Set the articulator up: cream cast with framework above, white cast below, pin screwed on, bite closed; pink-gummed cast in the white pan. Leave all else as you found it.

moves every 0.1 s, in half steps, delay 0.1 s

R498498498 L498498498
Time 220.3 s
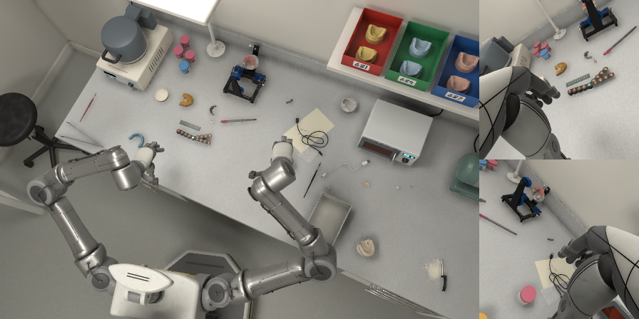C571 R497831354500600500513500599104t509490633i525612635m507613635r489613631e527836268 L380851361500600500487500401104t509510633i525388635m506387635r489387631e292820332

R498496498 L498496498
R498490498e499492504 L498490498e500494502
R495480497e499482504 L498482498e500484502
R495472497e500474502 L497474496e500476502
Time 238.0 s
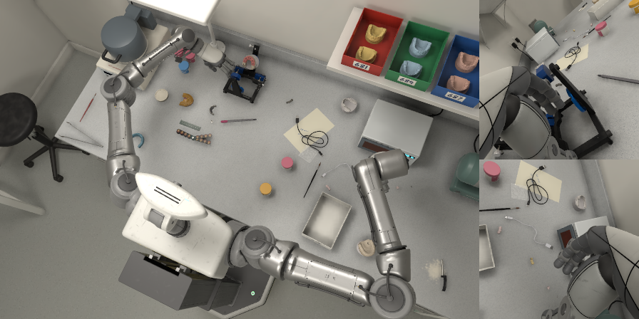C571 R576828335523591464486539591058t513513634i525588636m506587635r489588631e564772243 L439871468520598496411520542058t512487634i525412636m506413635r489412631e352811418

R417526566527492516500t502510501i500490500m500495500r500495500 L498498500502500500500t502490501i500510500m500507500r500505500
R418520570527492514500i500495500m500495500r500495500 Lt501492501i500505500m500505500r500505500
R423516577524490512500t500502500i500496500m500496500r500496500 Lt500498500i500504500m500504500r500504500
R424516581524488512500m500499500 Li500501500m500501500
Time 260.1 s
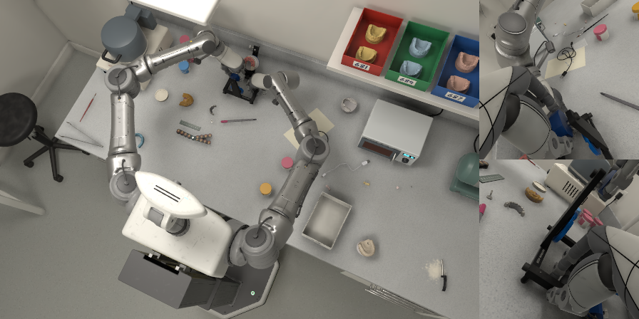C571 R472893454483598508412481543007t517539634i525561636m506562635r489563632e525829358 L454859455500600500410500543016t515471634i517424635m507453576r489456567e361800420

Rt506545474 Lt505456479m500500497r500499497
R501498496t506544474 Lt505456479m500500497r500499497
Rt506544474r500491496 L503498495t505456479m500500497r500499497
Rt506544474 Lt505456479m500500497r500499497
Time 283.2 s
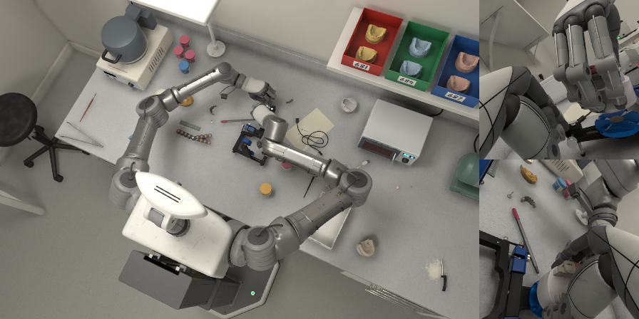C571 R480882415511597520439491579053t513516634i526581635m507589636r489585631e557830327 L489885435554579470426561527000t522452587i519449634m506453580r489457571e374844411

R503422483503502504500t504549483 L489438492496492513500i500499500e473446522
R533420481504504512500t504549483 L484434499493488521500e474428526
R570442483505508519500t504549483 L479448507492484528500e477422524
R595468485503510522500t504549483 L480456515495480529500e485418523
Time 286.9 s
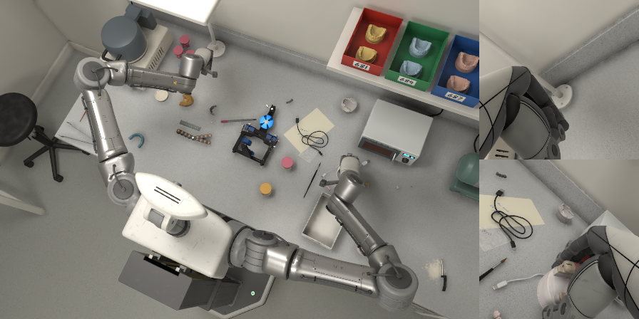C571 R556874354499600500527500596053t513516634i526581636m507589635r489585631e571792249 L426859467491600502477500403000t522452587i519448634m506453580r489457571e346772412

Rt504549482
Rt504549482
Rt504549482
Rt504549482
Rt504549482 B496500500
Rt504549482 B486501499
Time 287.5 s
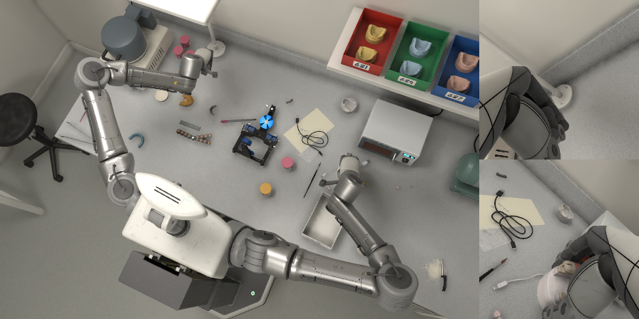C571 R556874354499600500527500596053t513516634i526581636m507589635r489585631e571792249 L426860467491600502477500403000t522452587i519448634m506453580r489457571e346772412

R495496495t504549482 L495496495 B471502497
Rt504549482 B457503496
Rt504549482 B446503495
Rt504549482 B441504495
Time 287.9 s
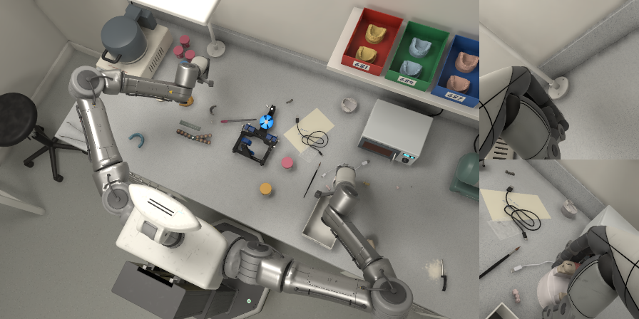C571 R550874341499600500527500596053t513516634i526581636m507589635r489585631e566791237 L421860455491600502476500403000t522452587i519448634m506453580r489457571e342772403

Rt504549482 B441504495
Rt504549482 B447504496
Rt504549482 B456503496
Rt504549482 B469502497
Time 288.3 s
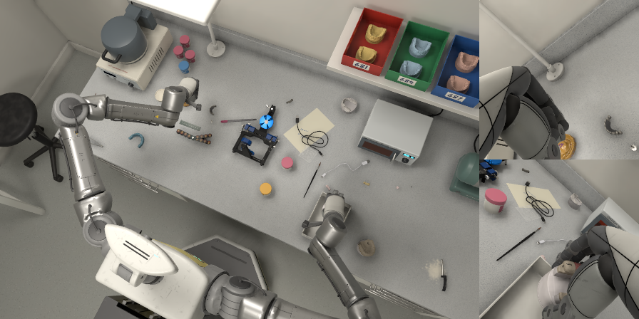C571 R539873317500600501529500596053t513516634i526581636m507589635r489585631e554792214 L412859432492600503475500403000t522452587i519448634m506453580r489457571e333772382

Rt504549482r502492499 B484501498
Rt504549482
Rt504549482
Rt504549482
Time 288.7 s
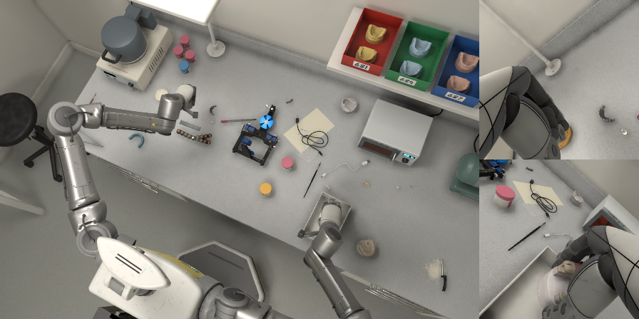C571 R537874312499600500529500596053t513516634i526581636m507589635r490585631e550792206 L410860428491600502474500403000t522452587i519448634m506453580r489457571e330772376

Rt504549482
Rt503549482
Rt503549482
Rt503549482
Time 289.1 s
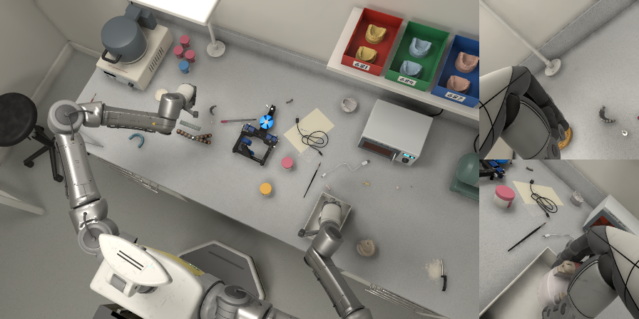C571 R536873312499600500529500596053t513516634i526581636m507589635r490585631e550792206 L410859427492600503474500403000t522452587i519448634m506453580r489457571e329772376

Rt503549482
Rt503549482
Rt503549482
R495508497t503549482
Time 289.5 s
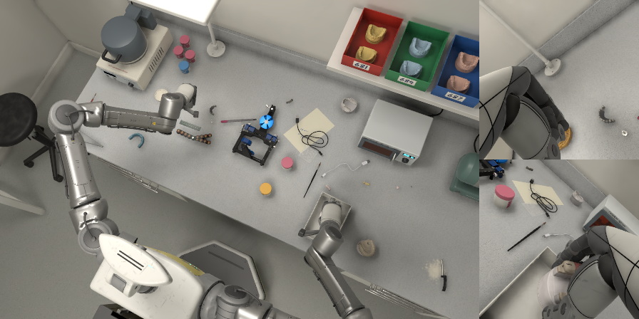C571 R537874312499600500529500596053t513516634i526581636m507589635r490585631e550792206 L410860428491600502474500403000t522452587i519448634m506453580r489457571e329772376

R495546497t503549482
R498576498t503549482
R498576498t503549482
R498558498t503549482
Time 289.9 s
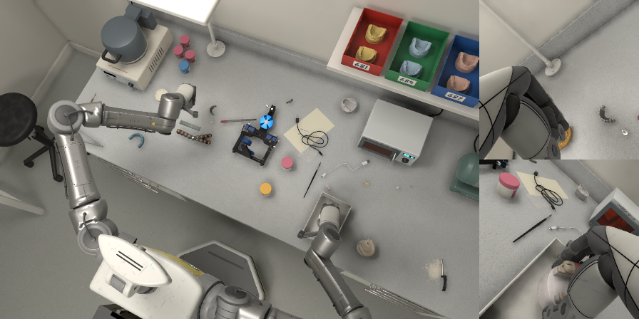C571 R536885312499600500529500596053t513516634i526581636m507589635r490585631e551799207 L410860428491600502474500403000t522452587i519448634m506453580r489457571e329772376

R498540498t503549482
R498528498t503549482
R496520499t503549482
R498512498t503549482
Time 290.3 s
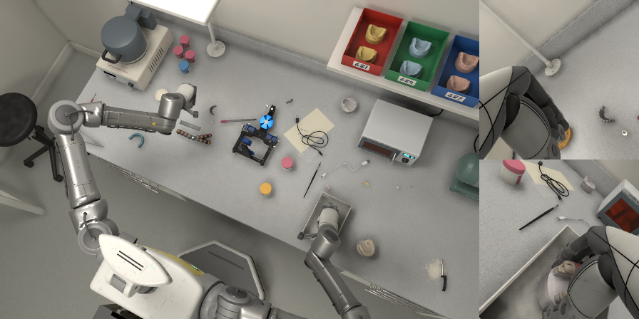C571 R536894312499600500529500596053t513516634i526581636m507588635r490585631e551808208 L410859428491600502474500403000t522452587i519448634m506453580r489457571e329772376

R498504498t503549482
Rt503549482
Rt503549483
Rt503549483
R498500498t501534492i497481496m500489498r501495499
Rt500508499i499495499m500497499r500499500
Rt500499500i500501500m500501500r500501500
hold
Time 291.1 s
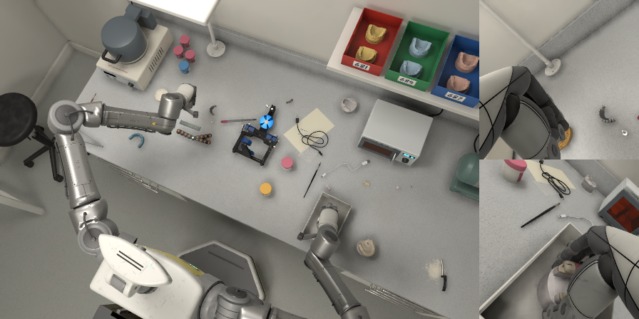C571 R536895312499600500529500596054t513515634i526582636m507589635r490586631e551809208 L410860428491600502474500403000t522452587i519448634m506453580r489457571e329772376

Ri500501500m500501500r500501500
Rt500501500i500501500m500501500r500501500
Rt500498500i500503500m500504500r500504500
Rt499494499i499508500m500507500r500508500
Rt499491500i499511500m500509500r500510500
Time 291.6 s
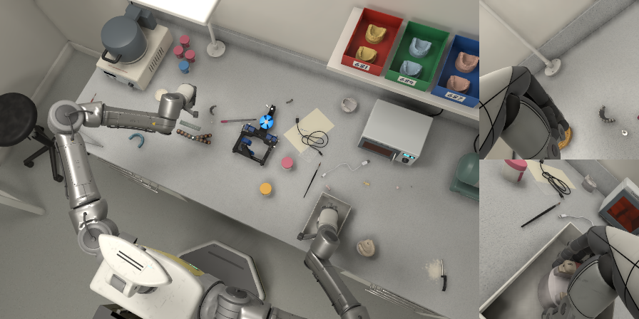C571 R536895312499600500529500596060t512513634i526585636m507592635r490589631e551809208 L410860428491600502474500403000t522452587i519448634m506453580r489457571e329772376

Rt499492500i499511500m500510500r499511500
hold
Rm500503500r499503500
R498492500r500499500
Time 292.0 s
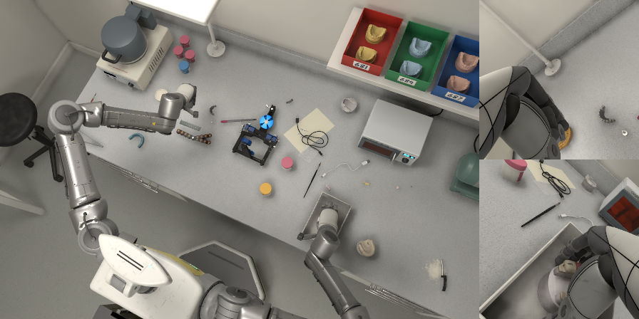C571 R536895312499600500529500596080t511504634i525597636m507603636r489601631e551810208 L410860428491600502474500403000t522452587i519448634m506453580r489457571e329772376

R498474500m500498500r500498500
R498454498m500497500r500497500
R498436498m500497500
R498424498m500497500r500499500
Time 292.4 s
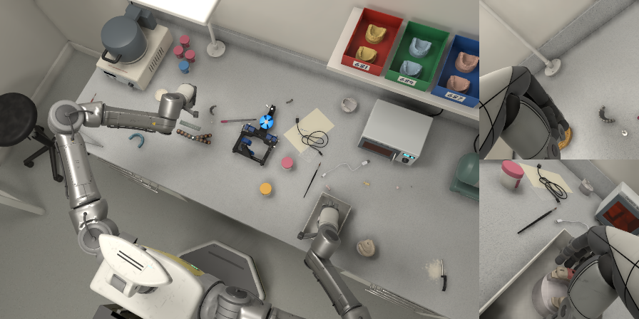C571 R536889312499600500529500596080t511504634i525597636m507601635r489599631e551806208 L410860428491600502474500403000t522452587i519448634m506453580r489457571e329772376

R498416498m500497500
R498424498
R498454498
R498484498
